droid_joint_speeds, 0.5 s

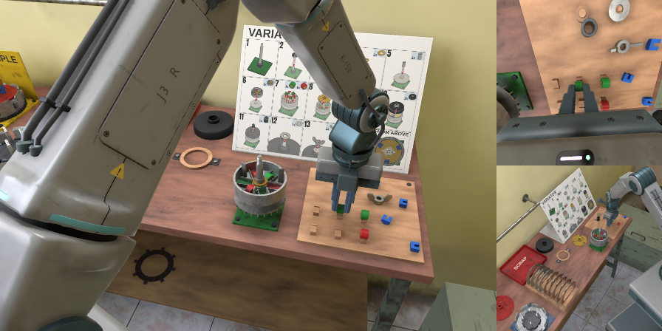R joints -5 50 -17 97 21 37 -42, 598 -61 37, 0 0 -100, 34 -94 0, 13. Torso joints 499. Camera 72 -212 578, 63 44 -64, 56 -83 -2

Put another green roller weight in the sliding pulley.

[-0.27, -0.49, 0.02, 0.36, -0.25, 0.09, -0.25, 0.94, 0.000]
